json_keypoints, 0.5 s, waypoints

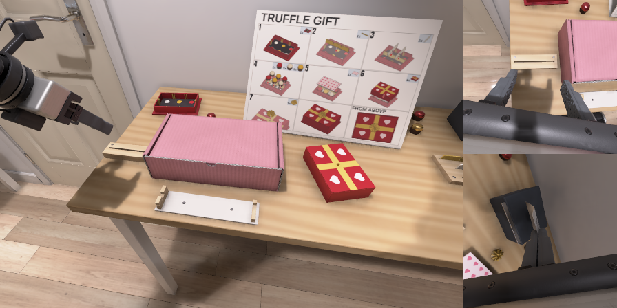R 639 -589 971, 74 -11 -66, 65 -9 75, 0. L 409 331 950, 52 -13 -85, -23 -97 1, 69. Base. Head 9 45. Camera 121 13 1198, 70 11 -70, 16 -99 0
{"right": {"points": [549.3, -575.8, 1050.3, 632.0, -588.1, 963.7, 645.1, -589.8, 978.7]}, "left": {"points": [346.6, 346.6, 1051.1, 398.7, 287.9, 949.9, 419.1, 375.0, 949.4]}, "base": [0.0, 0.0, 0.000], "head": [0.161, 0.779]}

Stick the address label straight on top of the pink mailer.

{"right": {"points": [512.5, -563.6, 1068.9, 597.1, -574.8, 984.0, 609.9, -576.5, 999.3]}, "left": {"points": [346.7, 346.4, 1051.2, 398.7, 287.7, 950.0, 419.2, 374.8, 949.6]}, "head": [0.160, 0.779]}
